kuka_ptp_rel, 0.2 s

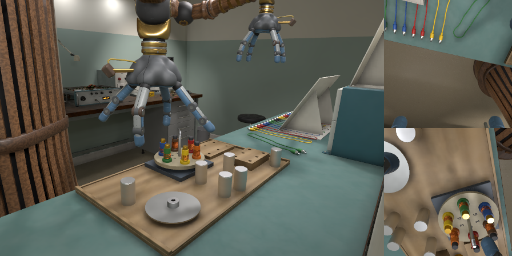R joints 48 95 -134 135 59 -57 14, 419 -220 156, 0 0 -100, 17 99 0, 161, tips 0 -92 179, 146 0 158, 0 88 179, -142 0 161. L joints 45 72 -74 83 69 -103 145, 777 326 338, 0 0 -100, 37 -93 0, 195, tips 0 110 179, 110 0 179, 0 -110 179, -110 0 179. Torso joints 566. Camera 548 -838 330, -5 96 -26, 100 6 3

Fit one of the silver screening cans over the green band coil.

R: PTP_REL {A1 1.05, A2 -0.17, A3 -0.94, A4 0.08, A5 -1.06, A6 0.40, A7 -0.49}
R: GRIP(145.7)
R: SET_thumb({thumb_x 0.0, thumb_y 5.2, thumb_z 0.0})
R: SET_middle({middle_x 0.0, middle_y -6.8, middle_z 0.0})
